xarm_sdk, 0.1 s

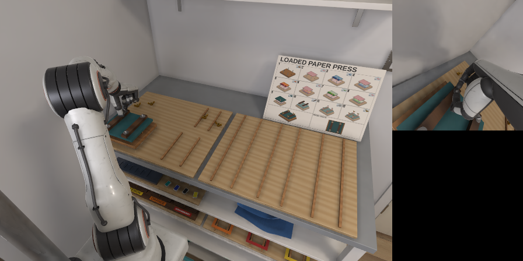R 562 419 77, 2 0 -100, 94 34 2, 6, tips 24 47 155, 25 84 157, 9 64 89, -15 61 79, -31 59 72. Base. Camera -103 -316 742, 66 36 -66, 44 -90 -5
arm.set_servo_cartesian([562.5, 418.8, 77.5, 178.8, 0.1, 109.9])
arm.set_gripper_position(35)
arm.move_thumb(24.4, 46.9, 155.0)
arm.move_index(25.3, 83.8, 157.2)
arm.move_middle(9.0, 63.9, 89.0)
arm.move_ring(-14.7, 61.2, 79.4)
arm.move_little(-31.3, 59.2, 72.0)
base.move(0.0, 0.0, 0.0)

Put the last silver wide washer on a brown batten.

arm.set_servo_cartesian([562.7, 418.2, 77.4, 178.8, 0.1, 109.8])
arm.set_gripper_position(44)
arm.move_thumb(24.3, 45.9, 155.0)
arm.move_index(25.3, 84.8, 157.1)
arm.move_middle(9.0, 63.3, 89.3)
arm.move_ring(-14.7, 61.0, 79.4)
arm.move_little(-30.4, 58.8, 72.5)
